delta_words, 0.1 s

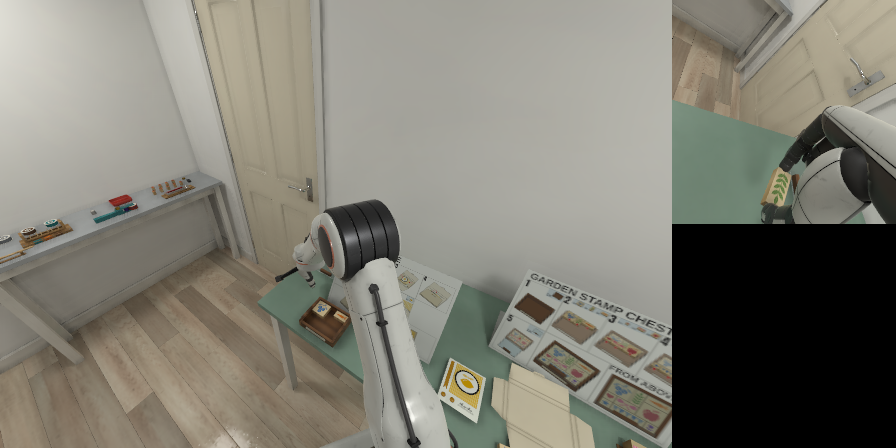R -109 758 699, 16 98 11, -40 -4 92, 30, tips 21 31 176, 22 101 178, 9 64 89, -14 60 80, -31 60 72. Base. Camera 845, 0 57 82, 100 0 0

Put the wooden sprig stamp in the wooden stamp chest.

R right 4 up 1 near 20 tipnear 1 ccw 18 tipright 2 close 15t501510498i501491498m500500500r500500500l501500500 B500500500
